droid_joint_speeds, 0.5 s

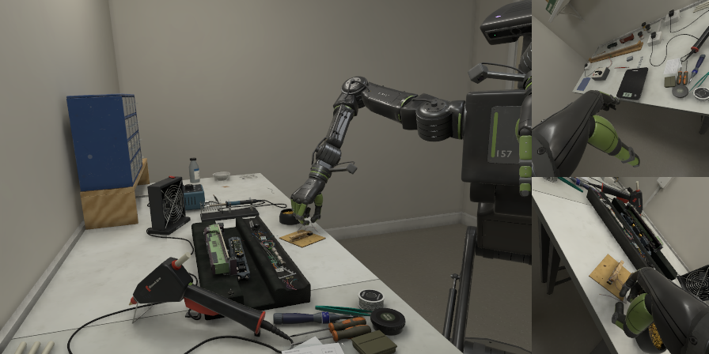R joints 57 124 -96 125 46 -19 52, 244 -523 778, 2 -1 -100, 96 -27 3, 3, tips 18 34 106, 18 60 108, 7 43 74, -10 40 66, -22 39 59. L joints 97 14 -72 93 61 -100 72, 513 -12 1015, 0 0 -100, -100 0 0, 96, tips 15 12 123, 21 -106 124, 4 -106 125, -13 -107 122, -28 -104 102. Torso joints 312. Camera 1221 -48 1167, -82 -52 -22, -53 85 -5

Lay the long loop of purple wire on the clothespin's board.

[0.01, 0.00, -0.02, 0.00, -0.01, 0.00, 0.01, 1.00, 0.000, 0.008, 0.000, 0.002, -0.017, 0.000, 0.000, 0.000, 0.000, 0.000, 0.000, 0.000, 0.000, 0.000, 0.000, 0.00, 0.00, 0.00, 0.00, 0.00, 0.00, 0.00, 0.00, 0.000, 0.000, 0.000, 0.000, 0.000, 0.000, 0.000, 0.000, 0.000, 0.000, 0.000, 0.000, 0.000, 0.000, 0.000, 0.000]
